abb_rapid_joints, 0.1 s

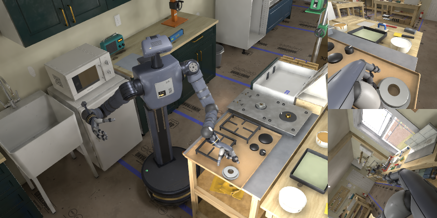R joints -39 31 78 133 112 -47 59, 327 -440 1260, 67 74 7, 74 -67 -1, 96, tips 15 -12 123, 21 106 124, 4 106 125, -13 107 122, -28 104 102. L joints 31 11 -40 91 -19 -84 116, 647 122 919, 58 -26 -77, -41 -91 0, 71, tips 15 12 123, 15 -106 124, 6 -44 75, -10 -40 66, -22 -39 59. Torso joints 754. Base. Camera 1506 -578 2269, -72 29 -63, 45 89 -11
T_ROB_R: MoveAbsJ [-39.4,30.6,78.2,132.6,112.3,-46.7,58.8], vmax, fine, tool0;
T_ROB_R: g_MoveTo 96.0;
T_ROB_R: Set_thumb [14.9,-12.0,123.1];
T_ROB_R: Set_index [21.1,105.6,124.2];
T_ROB_R: Set_middle [3.9,106.3,125.3];
T_ROB_R: Set_ring [-12.5,106.7,121.6];
T_ROB_R: Set_little [-28.1,104.3,102.2];
T_ROB_L: MoveAbsJ [30.6,11.1,-40.0,91.4,-18.6,-83.9,116.3], vmax, fine, tool0;
T_ROB_L: g_MoveTo 71.5;
T_ROB_L: Set_thumb [15.0,11.7,123.2];
T_ROB_L: Set_index [15.2,-105.7,123.7];
T_ROB_L: Set_middle [6.4,-43.9,74.6];
T_ROB_L: Set_ring [-10.3,-40.4,65.6];
T_ROB_L: Set_little [-21.6,-39.5,59.1];
Set_torso [754.2];
Set_base [0.0,0.0,0.0];

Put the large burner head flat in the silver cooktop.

T_ROB_R: MoveAbsJ [-39.4,30.6,78.3,132.6,112.3,-46.8,58.8], vmax, fine, tool0;
T_ROB_L: MoveAbsJ [31.9,9.2,-40.1,83.7,-19.6,-78.7,118.1], vmax, fine, tool0;
T_ROB_L: g_MoveTo 71.7;
T_ROB_L: Set_thumb [15.0,12.0,123.3];
T_ROB_L: Set_index [15.2,-105.9,123.7];
T_ROB_L: Set_ring [-10.4,-40.5,65.0];
T_ROB_L: Set_little [-21.0,-39.5,58.2];
Set_base [-0.1,0.0,0.0];
